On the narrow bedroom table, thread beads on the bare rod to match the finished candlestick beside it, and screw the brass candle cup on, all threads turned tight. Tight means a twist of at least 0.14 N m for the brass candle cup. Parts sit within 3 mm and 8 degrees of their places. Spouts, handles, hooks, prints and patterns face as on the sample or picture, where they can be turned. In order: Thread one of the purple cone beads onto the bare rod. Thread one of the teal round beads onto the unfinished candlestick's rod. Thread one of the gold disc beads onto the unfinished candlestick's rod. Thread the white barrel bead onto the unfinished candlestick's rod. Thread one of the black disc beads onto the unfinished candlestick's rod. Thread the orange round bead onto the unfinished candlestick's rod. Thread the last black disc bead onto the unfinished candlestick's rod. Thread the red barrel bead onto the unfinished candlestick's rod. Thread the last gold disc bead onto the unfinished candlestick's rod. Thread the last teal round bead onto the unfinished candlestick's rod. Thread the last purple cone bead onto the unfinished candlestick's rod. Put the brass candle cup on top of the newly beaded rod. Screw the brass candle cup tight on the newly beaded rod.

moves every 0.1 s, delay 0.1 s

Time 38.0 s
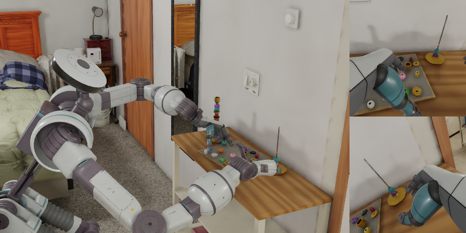C520 R600722694505550587600500495059t522519653i530598655m506598654e480731585 L558719743530586459419500441084t521513652i521372653m508446593e455678845

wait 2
L502501500500504501500t500494501i500502500
L504503501500509501500t500491501i500505501
L506505501499514502500t500489501i500507501
L507505502499517502500t500489500i500506499
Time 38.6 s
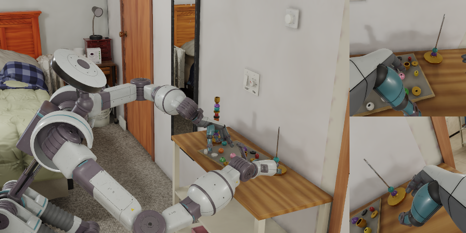C520 R600722694505550587600500495059t522519653i530598655m506598654e480731585 L559720743525587457415499448073t521506653i522380656m508446593e453679846

L508505502499518502500t500489500i500506498e494498504
L508505502499518502500t500489500i500505498
L508505501499518503500t500491499i500505499
L508506501499518503500t501490494i500507500
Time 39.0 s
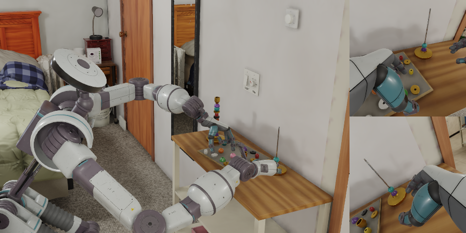C520 R600722694505550587600500495059t522519653i530598655m506598654e480731585 L562723743510587452404495471055t521492653i522388654m508446593e452678847

L509505501499519502500t502489487i500510496
L509505501499519502500t502490483i501510490
L509505501499518502500t502493486i502509485e508503494
L509506500499518502500t500494493i502508486e512503491
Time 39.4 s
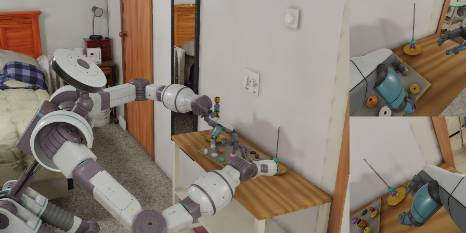C520 R600722694505550587600500495059t522519653i530598655m506598654e480731585 L564725744494587451400491498034t524478638i523402647m508446593e454680845

L509506500499518502500t500494497i502509491
L508505500500517502500t500497499i500500501
L506504500500514502500t500497499i499499504m500500497
L504503499500510502500t500503500i500502498m500500501
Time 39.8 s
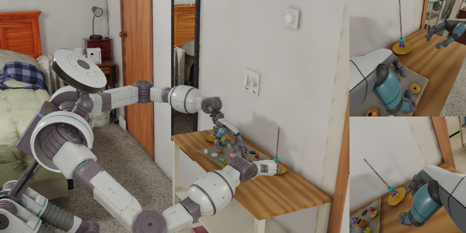C520 R600722694505550587600500495059t522519653i530598655m506598654e480731585 L567727744479586454403488522025t524472633i524408638m508446592e460682841

L502502500500505501500t500499500i501502496m500500501
Li501501497
Li500502499
Lt500501500i500503499
